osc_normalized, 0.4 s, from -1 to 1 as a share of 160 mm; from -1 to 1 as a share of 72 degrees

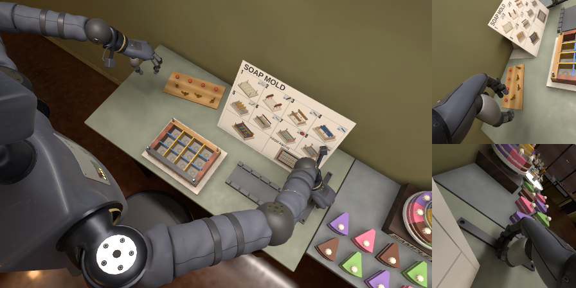R 626 -427 15, 1 0 -100, 22 -98 0, 13, tips 15 32 124, 24 60 126, 6 60 126, -10 41 58, -21 40 53. L 441 300 202, 0 0 -100, -87 50 0, 37, tips 15 -21 125, 23 -72 126, 6 -73 125, -10 -40 66, -21 -39 60. Base. Camera 200 -334 1054, 25 28 -93, 75 -66 1

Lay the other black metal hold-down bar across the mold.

[-0.033, 0.003, 0.189, 0.000, 0.001, -0.042, 1.00, 0.000, 0.000, 0.000, 0.000, 0.000, 0.000, 0.000, 0.000, 0.000, 0.000, 0.004, -0.009, -0.002, 0.007, -0.008, 0.000, 0.000, 0.000, 0.000, 0.000, 0.000, 0.24, 0.000, 0.000, 0.000, 0.000, 0.000, 0.000, 0.000, 0.000, 0.000, 0.000, 0.000, 0.000, 0.000, 0.000, 0.000, 0.000, 0.000, 0.000]
